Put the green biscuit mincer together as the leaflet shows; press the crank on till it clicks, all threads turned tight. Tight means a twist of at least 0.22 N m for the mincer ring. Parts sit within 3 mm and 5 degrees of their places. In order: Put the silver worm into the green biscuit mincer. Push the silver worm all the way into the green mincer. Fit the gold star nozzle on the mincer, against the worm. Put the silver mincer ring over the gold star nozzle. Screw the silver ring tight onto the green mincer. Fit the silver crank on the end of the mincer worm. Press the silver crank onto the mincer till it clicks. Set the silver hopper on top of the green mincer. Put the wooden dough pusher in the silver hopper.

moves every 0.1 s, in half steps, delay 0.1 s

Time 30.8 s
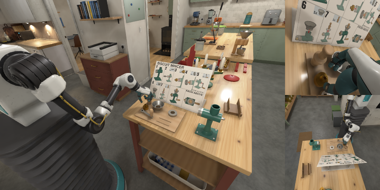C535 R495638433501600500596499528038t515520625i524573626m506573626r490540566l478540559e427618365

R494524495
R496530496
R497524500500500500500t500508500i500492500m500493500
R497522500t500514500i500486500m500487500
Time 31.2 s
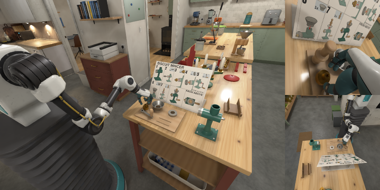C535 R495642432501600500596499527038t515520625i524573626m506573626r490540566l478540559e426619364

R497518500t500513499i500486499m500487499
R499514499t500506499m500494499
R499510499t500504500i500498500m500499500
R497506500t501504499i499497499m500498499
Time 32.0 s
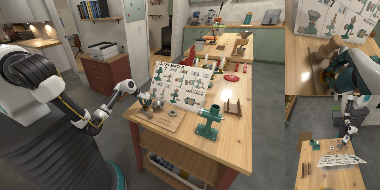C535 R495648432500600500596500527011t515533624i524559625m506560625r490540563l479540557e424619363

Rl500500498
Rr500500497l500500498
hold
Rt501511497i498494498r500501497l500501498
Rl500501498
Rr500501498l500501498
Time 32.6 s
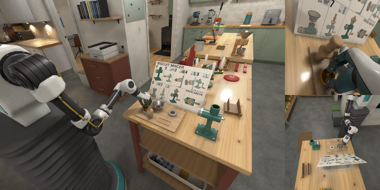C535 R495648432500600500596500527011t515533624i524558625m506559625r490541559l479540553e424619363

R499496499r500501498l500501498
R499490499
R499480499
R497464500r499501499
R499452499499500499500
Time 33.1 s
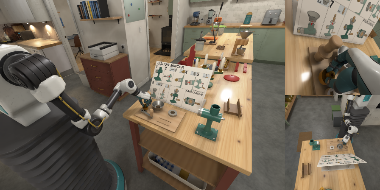C535 R495646432500600500596500527011t515533624i524558625m506560625r490542556l478542551e425619363

R502440486491496498500
R508428473484490497500t500512496r500501500
R515434471477484493500t501514496i499493498m500494498
R523450475471480490500t501514495m500493497
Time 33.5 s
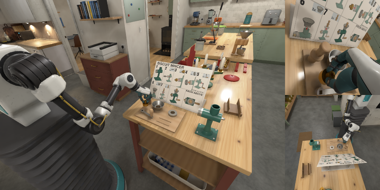C535 R496635429502600495595500530011t515533624i524558625m506560625r490542556l478542551e428618364

R526468480470480492500
R529476483470478492500
R527482484470478492500
R529486485468478491500
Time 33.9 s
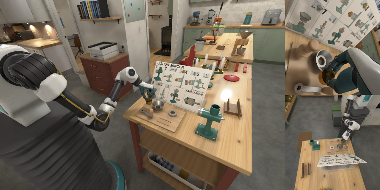C535 R502627423510596475590502544010t515534624i524558626m506560625r490543556l478542551e434616367

R529488485468478491500
R529490485471478490500
R529494485471480490500
R527496484470480492500
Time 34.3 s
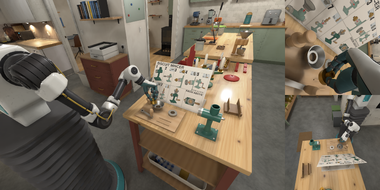C535 R509625419522587456582508557010t515534624i524558626m506560626r490543556l478542551e438614369

R527496484470478492500
R529496483470478492500
R529498483470480492500
R529498483468480491500
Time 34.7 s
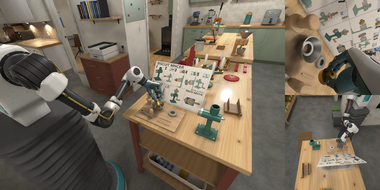C535 R516625415534574442573518566010t515534624i524558626m506560626r490543556l478542551e440613369

R527498481468478491500
R527498481470478492500
R529500480468478493500
R529500480468480493500
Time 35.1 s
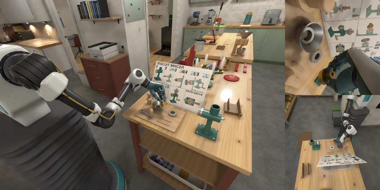C535 R524625411548557433563530571010t515534624i524559626m506560626r490543556l478542551e441613367

R529500480470480492500
R531500480470478492500
R533500478470478492500
R533500478470480492500
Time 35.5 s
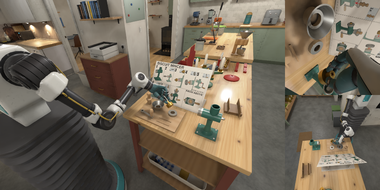C535 R531625407561539431554544572010t515534624i524559626m506560626r490543556l478542551e443613364

R532500475468480493500
R535498475468480493500
R541498472468480491500
R546500466470480492500
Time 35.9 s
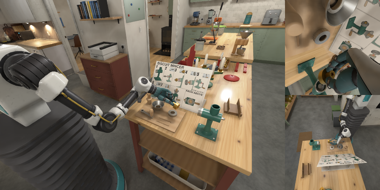C535 R539625402572520434546557568010t515534624i524559626m506560626r490543556l478542551e446612359

R553500461471482493500
R556498461476484494500
R549498463484488497500
R539496471491494498500t501512496i498492497m500492496
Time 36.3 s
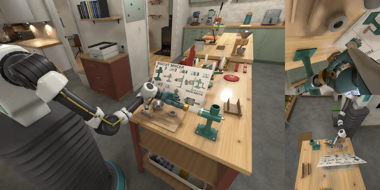C535 R551625395581503442541569560010t515534624i524559626m506560626r490543556l478542551e451610353

R530494478
R522494484
R511494491
hold
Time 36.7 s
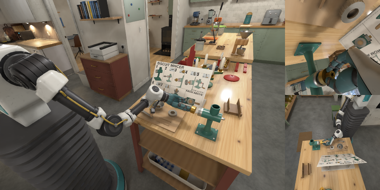C535 R559625390583500444540571558010t515533624i524558625m507559625r490543556l478542551e455607349

hold
hold
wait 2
R501498499499494499500
R504500496497488495500
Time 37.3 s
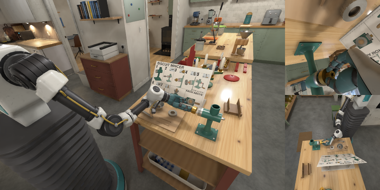C535 R559625389583500444540571559010t515533624i524558625m507559625r490543556l478542551e455607349

R505498494498490496500
R505496494499494499500
R505494494
R505496494
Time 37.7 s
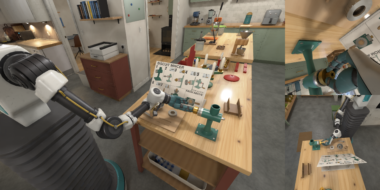C535 R561625388586497449537571560010t515533624i524558625m507559625r490543556l478542551e456606345

R505496494
R507496495
R505496494
R505496494
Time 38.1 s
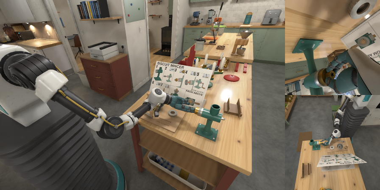C535 R563626387586497449537571560010t515533624i524558625m507559625r490543556l478542551e457606345

R505496494
R507496495
R505494494
R505496494t500511497i499495498m499494497
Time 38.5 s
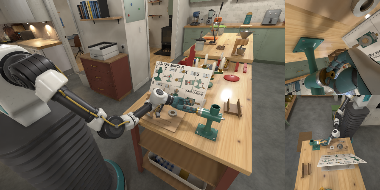C535 R565626386586497449537571560010t515533624i524558625m507559625r490543556l478542551e458605345

R504496496t500504499i500498499m500498499
Rt500499500i500501500m500501500
R499498499t500497500i500503500m501503500
R497498500t500495500i500505500m500505500
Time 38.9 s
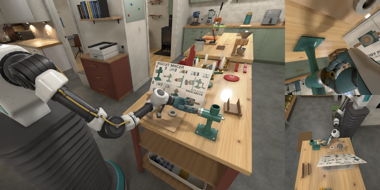C535 R566626385586497449537571560013t515532624i525559625m506561625r490543556l478542551e458604344

Rt500490500i500511500m500510500r500500503l500500502
Rt500494500i499509500m500508500r500499504l500499503
Rm500504500r500498507l501497504
Rr500499504l501498505
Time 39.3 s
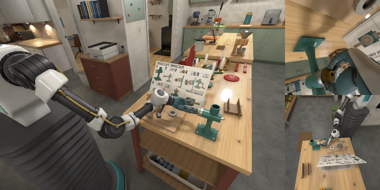C535 R566626385586497449537571560031t515524624i524570625m507570625r490542559l478541554e458605344

R488496508r500501503l500500503
R474496517t500495500i500504500m500505500r500500502l500500503
R458494527503502503500t500483500i500516500m500517500
R447492536507502507500t500479500i500520500m500520500
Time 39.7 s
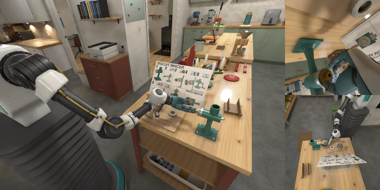C535 R563626388586498449537571560036t515521624i524573625m507573625r490542564l478539558e457605345

R449492540514504515500r500499501l501500501
R457494537521508521500
R469492532526510525500r500499501
R477494525527508527500r500500501
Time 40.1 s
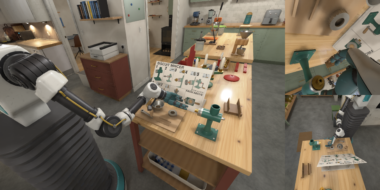C535 R553625395583514447531567567073t515503624i524591625m507591625r490540565l479539559e454608348

R484494521527508527500r500500501
R490494518528508525500
R491494516528508525500
R491494516527508527500
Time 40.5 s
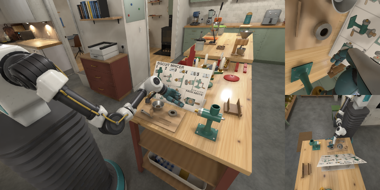C535 R550626400575540448524558578074t515502624i524591625m507591625r490540566l479539559e457605350

R490494515524510527500
R492494515526510525500
R492494515527508527500
R494496513527508527500
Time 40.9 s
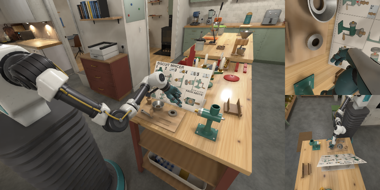C535 R548627403562563453519546587074t515502624i524591625m507591625r490540566l479539559e462601350

R492496512526508528500
R492496512526508528500
R492494512527510527500
R492496512527510527500
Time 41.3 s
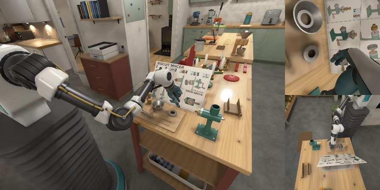C535 R546627406544582464516532593074t515502624i524591625m507591625r490540566l479539559e468596347

R492498512526508525500
R492500512526508525500
R492504512526510528500
R492506512526510528500
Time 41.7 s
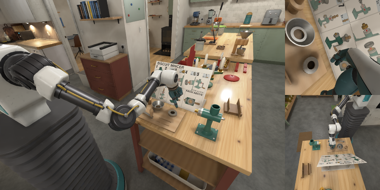C535 R544629410525594478518517597074t515502624i524591625m507591625r490540566l479539559e472591343

R491512510526510525500
R489522509526508525500
R491534508521506521500
R493542505514506515500
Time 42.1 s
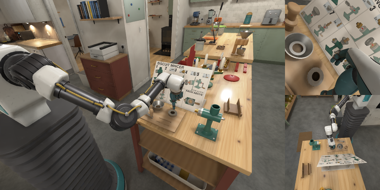C535 R542633413505600495523503597074t515502624i524591625m507591625r490540566l479539559e474587340

R495542503507504507500
R496532502503500503500
R496516502
R496504502500500500500
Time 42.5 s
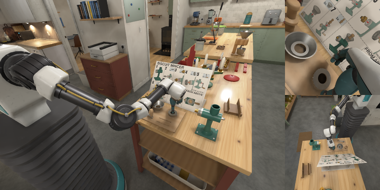C535 R541642413500600500524500597074t515502624i524591625m507591625r490540566l479539559e473589342

hold
R497496497
R497496497
R497508497
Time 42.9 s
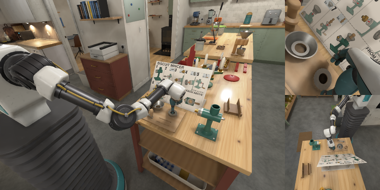C535 R541642413500600500524500597074t515502624i524591625m507591625r490540566l479539559e473590342

R497524497
R497530497
R497526497t500506500i500495500m500495500
R496522499t500514500i500488500m500488500
